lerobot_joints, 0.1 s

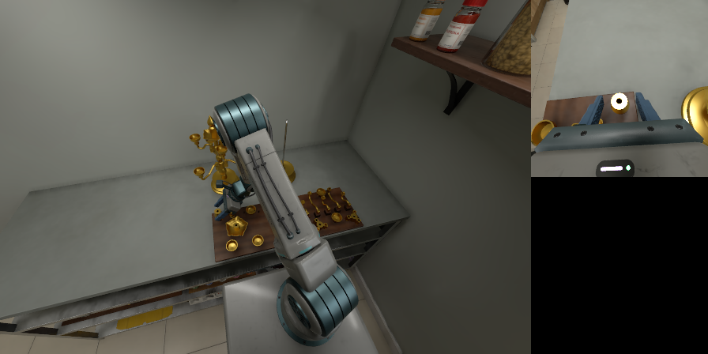R joints -20 47 -12 120 90 50 20, 477 221 67, 2 68 -73, 100 -3 0, 58. Torso joints 604. Base. Camera 0 131 783, 65 -16 -75, -24 -97 0
{"j1.pos": -20.1, "j2.pos": 46.7, "j3.pos": -12.4, "j4.pos": 120.4, "j5.pos": 90.3, "j6.pos": 50.5, "j7.pos": 20.2, "grip.pos": 53, "t1.pos": 604.0, "forward.pos": 0.0, "left.pos": 0.0, "turn_left.pos": 0.0}

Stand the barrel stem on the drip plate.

{"j1.pos": -19.5, "j2.pos": 49.3, "j3.pos": -11.7, "j4.pos": 119.7, "j5.pos": 92.2, "j6.pos": 50.3, "j7.pos": 17.7, "grip.pos": 53, "t1.pos": 604.1, "forward.pos": 0.0, "left.pos": 0.0, "turn_left.pos": 0.0}
